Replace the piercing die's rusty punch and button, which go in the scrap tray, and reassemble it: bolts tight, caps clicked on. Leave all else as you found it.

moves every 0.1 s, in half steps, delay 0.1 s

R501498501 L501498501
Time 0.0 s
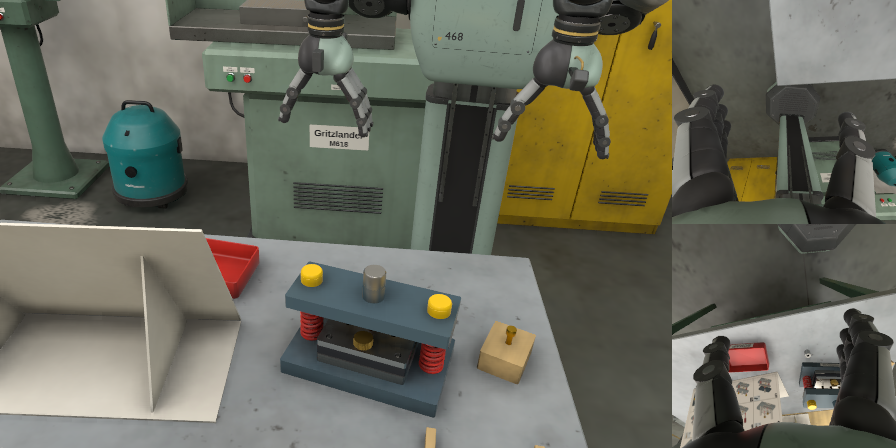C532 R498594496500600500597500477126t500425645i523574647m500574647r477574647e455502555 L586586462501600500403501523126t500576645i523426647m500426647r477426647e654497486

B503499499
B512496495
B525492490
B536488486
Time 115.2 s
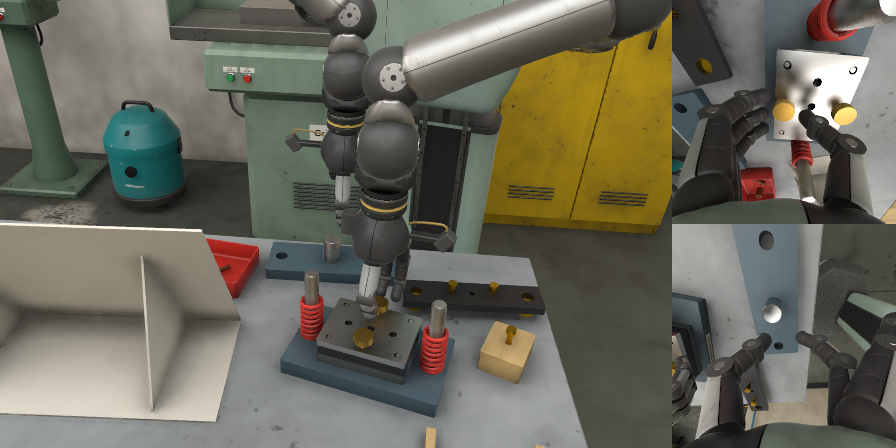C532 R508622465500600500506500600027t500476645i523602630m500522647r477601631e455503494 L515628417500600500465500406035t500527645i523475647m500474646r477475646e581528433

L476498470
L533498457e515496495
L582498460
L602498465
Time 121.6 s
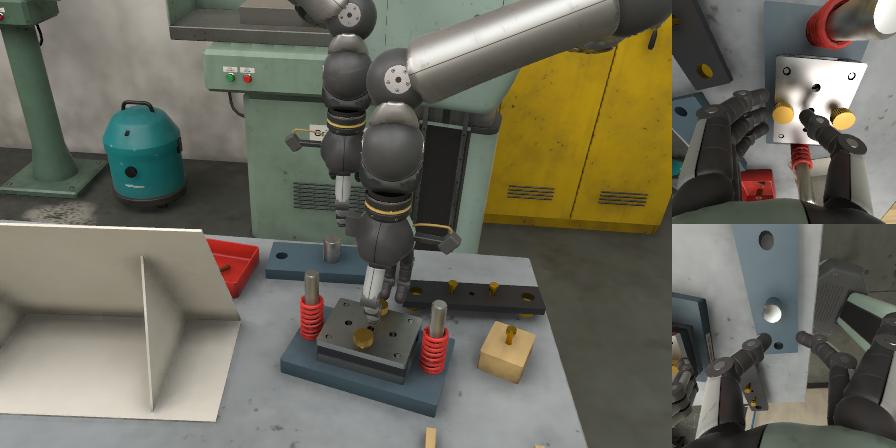C532 R508622465500600500506500600027t500476645i523602630m500522647r477601631e455503494 L520628414500600500465500406035t500527645i523475646m500475646r477475646e586527432

L436498532
L444498509
L479498473
L535500459
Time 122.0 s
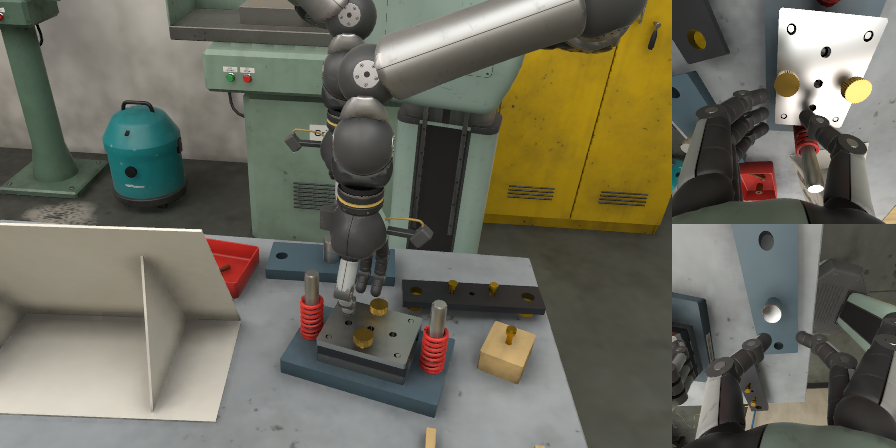C532 R507622465501600500506500600027t500476645i523602630m500522647r477601631e455503494 L510628416500600500465500406035t500527645i523475646m500475646r477475646e577529435

L582500463
L602498465i500507499e578484479
L587498479i500508499
L531500525i500502500m500506499
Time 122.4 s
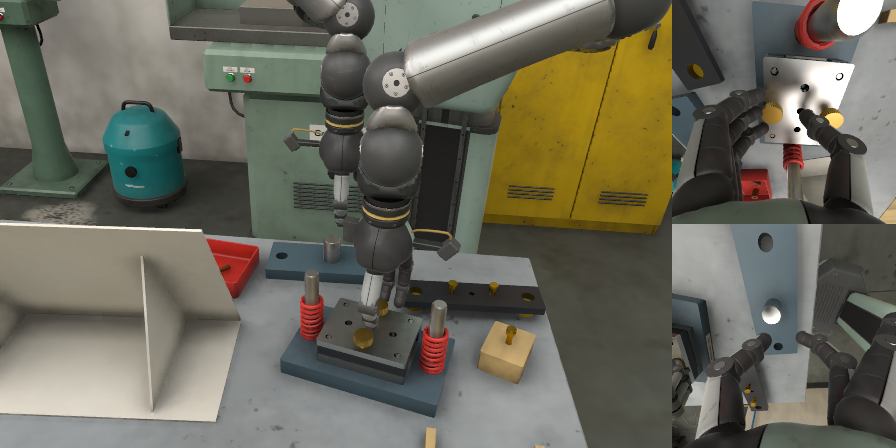C532 R508622465501600500506500600027t500476645i523602630m500522647r477601631e455503494 L524628410500600500465500406038t500527645i523474647m500472647r477469647e591526431

L471500565m500502500r500506499
L425498559r500502500
L408498527
L430498494
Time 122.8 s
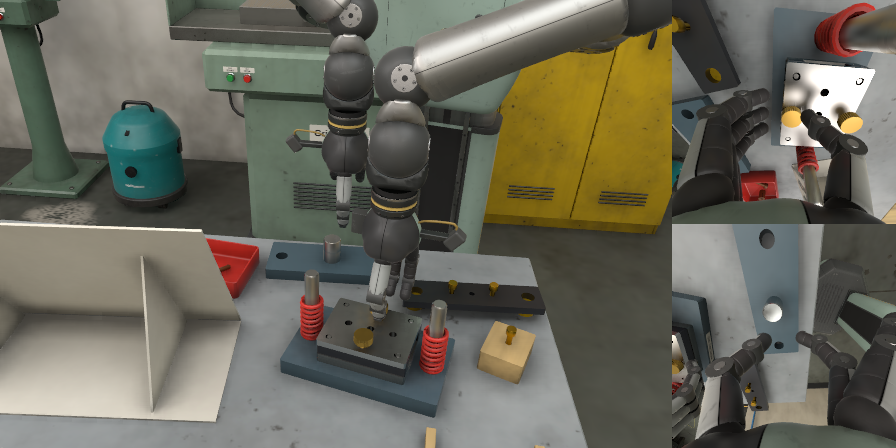C532 R508622465500600500506500600027t500476645i523602630m500522647r477601631e456503494 L516628418500600500465500406036t500529645i523475647m500475647r477475647e581528434

L476498464
L537498456
L583498462
L602500465e580488478
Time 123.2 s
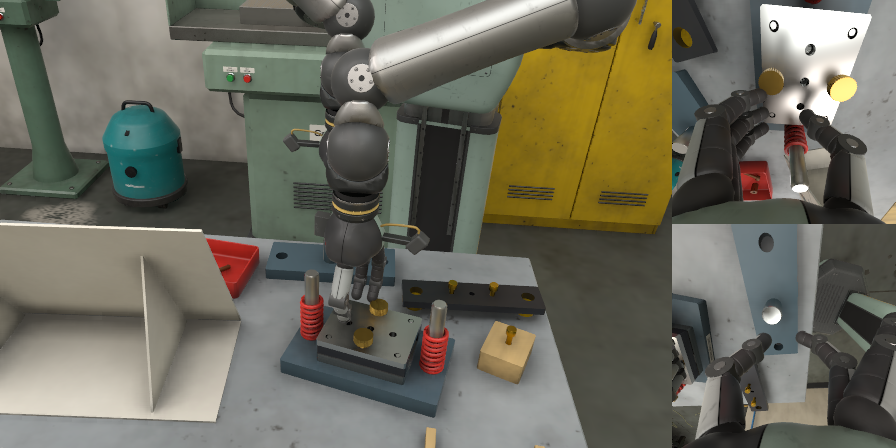C532 R507622465501600500506500600027t500476645i523602630m500522647r477601631e455503494 L514628412501600500465501406035t500527645i523466648m500475647r477475647e583528433

L585500480i500507499e563486487
L531500525i500502499m500507498
L472498564i500501500m500502499r500506499
L428498559r500502500
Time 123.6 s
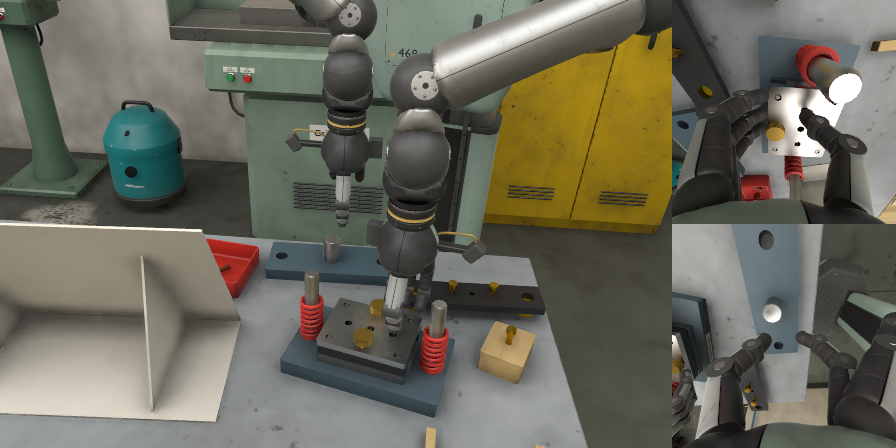C532 R508622465500600500506500600027t500476645i523602630m500522647r477601631e455503494 L525629413500600500466500406034t500527645i523475646m500475646r477474647e590526431

L409498526
L430500494
L476498464
L537498456
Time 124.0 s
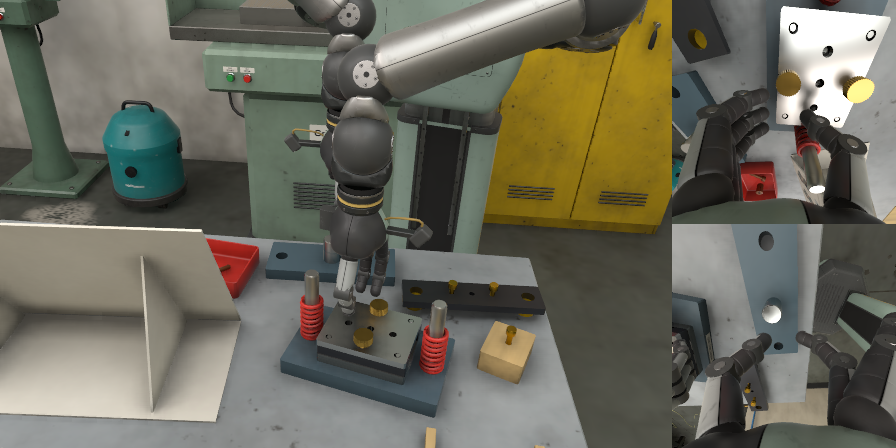C532 R507622465501600500506500600027t500476645i523602630m500522647r477601631e455503494 L510628416501600500465500406035t500528645i523475647m500475646r477475647e577529435

L583498462
L602498465
L588500480i500508498e563486487
L531500525i500502499r500502499
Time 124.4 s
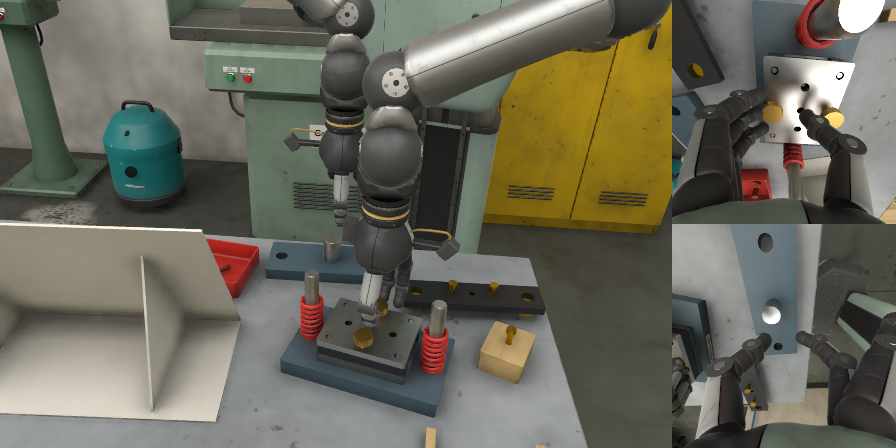C532 R507622465501600500506500600027t500476645i523602630m500522647r477601631e455503494 L523628410500600500465500406038t500527645i523474647m500472647r477470648e591526431

L478498561r500505498
L462498542r500502499
L470496500
L485498487
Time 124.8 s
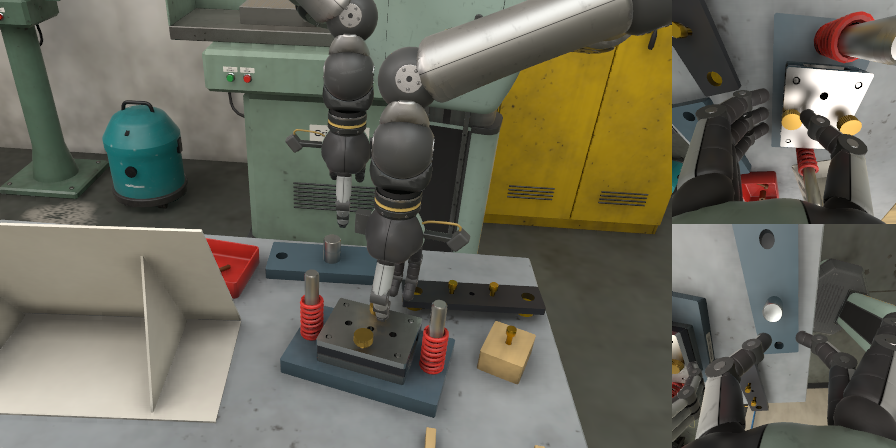C532 R508622465501600500506500600027t500476645i523602630m500522647r477601631e455503494 L521628416500600500466500406036t500529645i523475646m500474646r477475646e587526432

hold
Lr500499500
hold
Lt500499500i500501500m500501500r500501500
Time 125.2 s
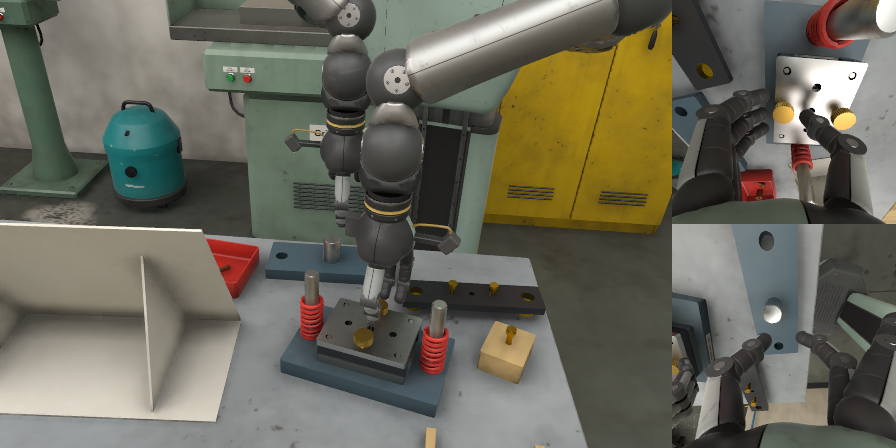C532 R508622465501600500506500600027t500476645i523602630m500522647r477601631e455503494 L520628414500600500465500406035t500527645i523475646m500475646r477475646e586527432

L500500500500502500500t500495500i500504500m500504500r500505500
L500504497500504500500t500492500i500508500m500508500r500508500
L500504497500506500500t500489500i500510500m500510500r500510500
L500500500500506500500t500497499i500501500m500501500r500501500
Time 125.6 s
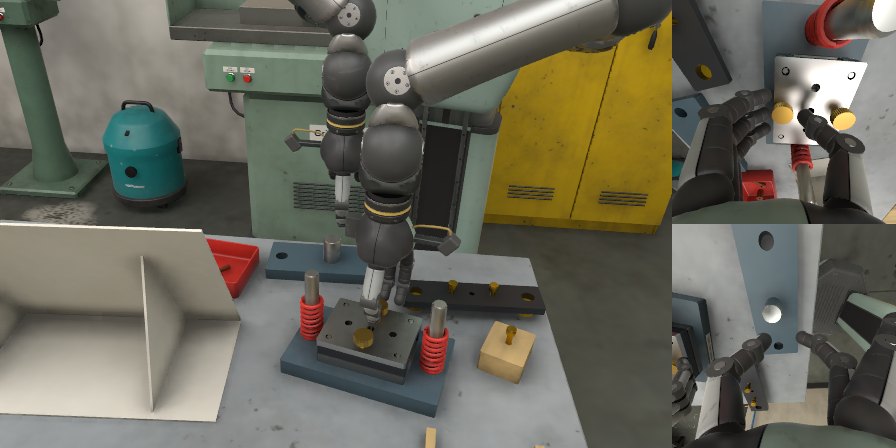C532 R507622465501600500506500600027t500476645i523602630m500522647r477601631e455503494 L520629414500600500463500407026t500522645i523480646m500478647r477480646e586527432

L501498501500506500500t500489495i500503498m500506497r500503498
L501500501500508500500t500478489i500509496m500513495r500509496
L500498500500510500500t500470482i500515494m500519493r500515494
L500496503500514500500t500472484m500520493
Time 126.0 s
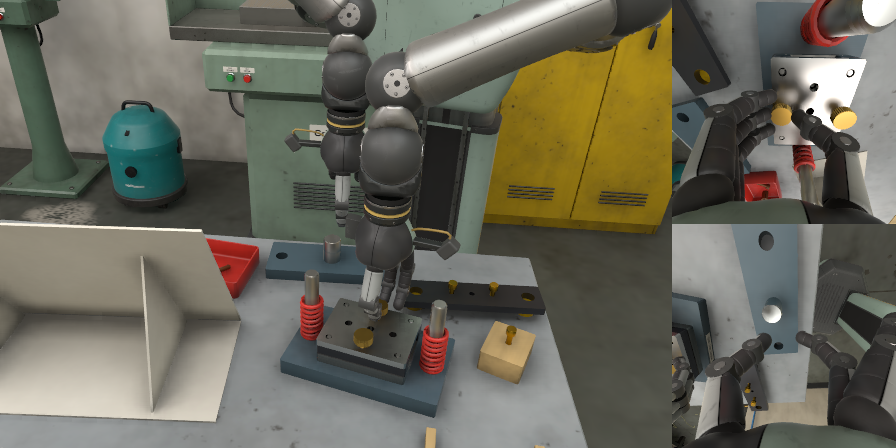C532 R507622465501600500506500600027t500476645i523602630m500522647r477601631e455503494 L520629413500600500458500409020t500515643i523487644m500478646r477487644e585527432

L502496507499524501500t500472484i500510496m500526491r500511496
L503496508499534501500i500506498m500528490r500506498
L503496508500544500500t500474485m500529490
L503498508500550500500t500474485i500502500m500530489r500502500
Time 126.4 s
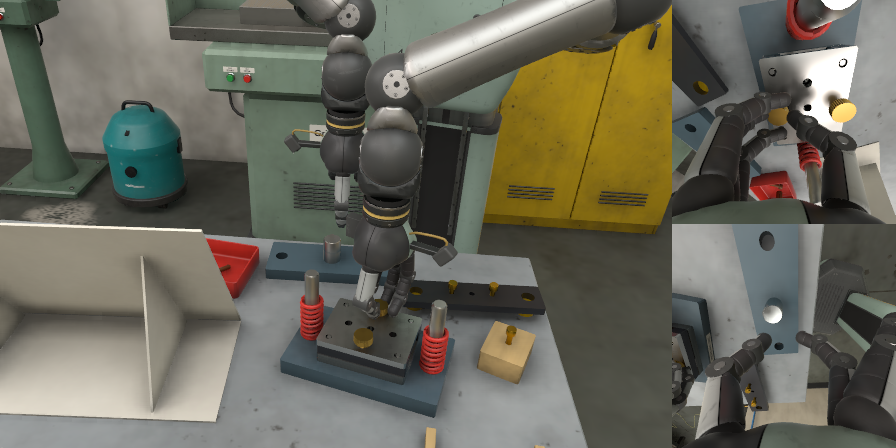C532 R507622465501600500506500600027t500476645i523602630m500522647r477601631e455503494 L519629413500600500441500419018t500512642i523499639m500476647r477500639e585525433

L506498508500534500500
Lt500475486i500501501m500532488
L509504505t500476486i500502500m500529490r500502500
hold
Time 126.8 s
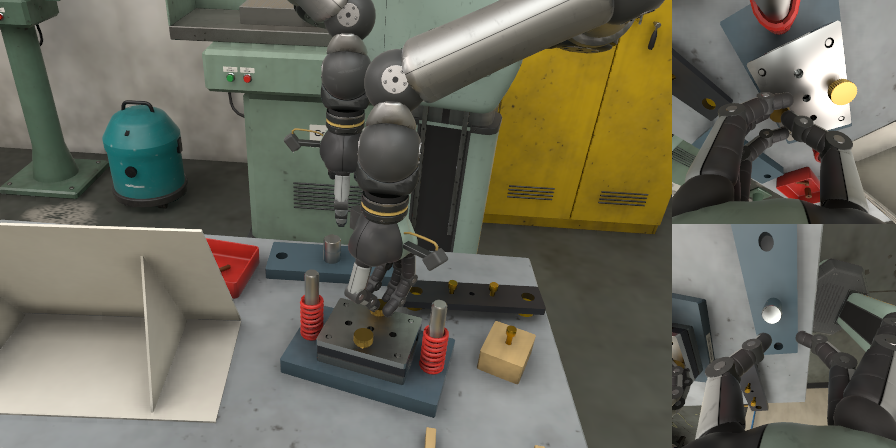C532 R507622465501600500506500600027t500476645i523602630m500522647r477601631e455503494 L518628414499600500427499432012t500506639i523501640m500476648r477501639e585524433

L509504505500504497500m500529489
L509504505500516497500t500480487m500529489r500500501
L509506505501526499500t500483489i500498501m500527490r500498501
L509506505501532499500t500485491i500497501m500526491r500497501
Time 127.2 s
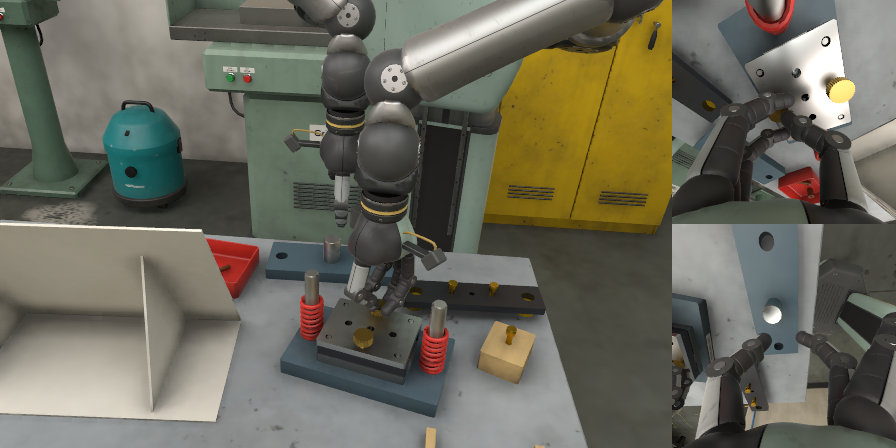C532 R507622465501600500506500600027t500476645i523602630m500522647r477601631e455503494 L518628413499600499422499437012t500505639i523502639m500475648r477502640e584523434

L509506505501532499500t500486492i500496502m500525492r500496501
L509506505501522499500t500487493m500524492r500497501
hold
Lt500486492
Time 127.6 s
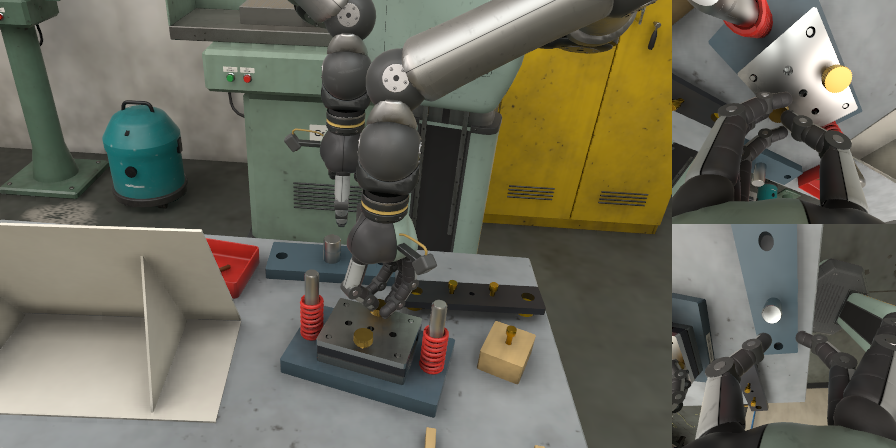C532 R507622465501600500506500600027t500476645i523602630m500522647r477601631e455503494 L518628414499600500413499451012t500506640i523499641m500475648r477498641e584522434

Lt500485491
Lt500485492
Lt500493496i500495502m500519494r500495502
L509508505t500509502i500484504m500508497r500484504
Lt500520505i500478505m500500498r500478505
Lt500522505i500481504m500498499r500482504
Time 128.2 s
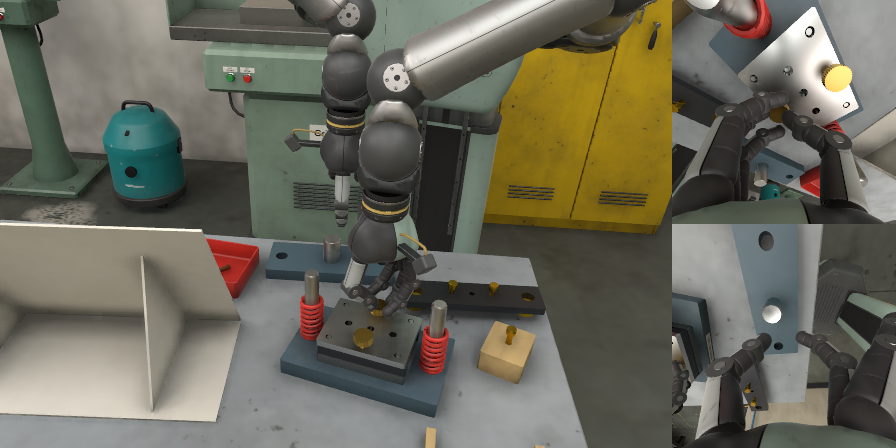C532 R508622465501600500506500600027t500476645i523602630m500522647r477601631e455503494 L519628414499600500412499452014t500508640i523489644m500477648r477489644e584522434

Lt500523506i500489502m500497499r500489502
L499506499t500524505
L497488497501498499500t500524505
L497462494501490499500t500507501e493478510
